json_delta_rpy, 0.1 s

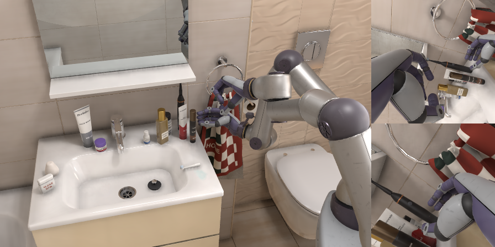R 570 -416 909, 95 31 -1, 31 -95 0, 37, tips 16 25 137, 25 78 138, 6 78 138, -14 79 134. L 497 -270 1068, 64 8 -77, -44 86 -28, 9, tips 17 -29 113, 25 -73 114, 6 -36 98, -11 -31 88. Camera 356 778 1735, 19 -80 -57, -98 -22 -1

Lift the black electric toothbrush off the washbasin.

{"right": {"position": {"x": 10.9, "y": -2.0, "z": 1.1}}}
